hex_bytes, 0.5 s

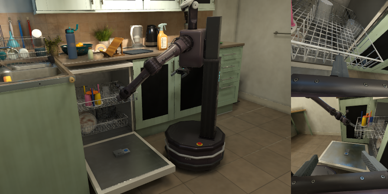R 281 512 2046, -66 26 -70, -73 0 69, 110. L -209 612 1761, -18 43 88, 88 -33 35, 0. Base. Camera 1219, -1 33 94, 100 3 0

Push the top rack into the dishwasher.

7FE8007FC800800800000ABC787CF1B658E082EFFF800800800
